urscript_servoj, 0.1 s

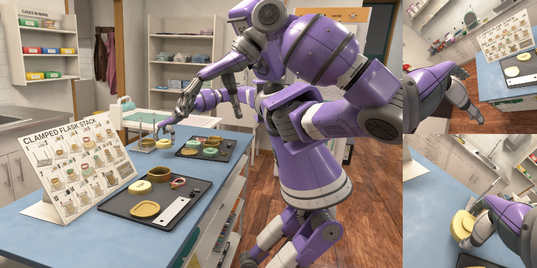R joints 107 78 -95 109 52 -59 64, 510 -389 89, 0 0 -100, 94 -34 0, 71, tips 15 5 124, 24 90 126, 6 90 125, -10 42 56. L joints 82 115 -13 121 114 -86 23, 300 375 407, 0 0 -100, -100 0 0, 96, tips 15 12 123, 21 -106 124, 4 -106 125, -13 -107 122. Torso joints 449. Base. Camera 321 999 536, 0 -96 -28, -100 -2 4
servoj([1.8616, 1.3617, -1.6509, 1.9039, 0.9014, -1.0281, 1.1093]) # right
rq_move(67) # right
set_thumb([0.015, 0.005, 0.124]) # right
set_index([0.024, 0.090, 0.126]) # right
set_middle([0.006, 0.090, 0.125]) # right
set_ring([-0.010, 0.042, 0.056]) # right
servoj([1.4271, 2.0035, -0.2330, 2.1182, 1.9968, -1.4925, 0.4040]) # left
rq_move(0) # left
set_thumb([0.015, 0.012, 0.123]) # left
set_index([0.021, -0.106, 0.124]) # left
set_middle([0.004, -0.106, 0.125]) # left
set_ring([-0.013, -0.107, 0.122]) # left
set_torso([0.449])
set_base([0.000, 0.000, 0.0000])

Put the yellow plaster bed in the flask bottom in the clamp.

servoj([1.8500, 1.3671, -1.6284, 1.7358, 0.9952, -0.9326, 0.9228]) # right
rq_move(106) # right
set_thumb([0.017, 0.039, 0.120]) # right
set_index([0.023, 0.073, 0.125]) # right
set_middle([0.006, 0.073, 0.123]) # right
set_ring([-0.010, 0.041, 0.057]) # right
servoj([1.4257, 2.0031, -0.2331, 2.1178, 1.9958, -1.4925, 0.4036]) # left
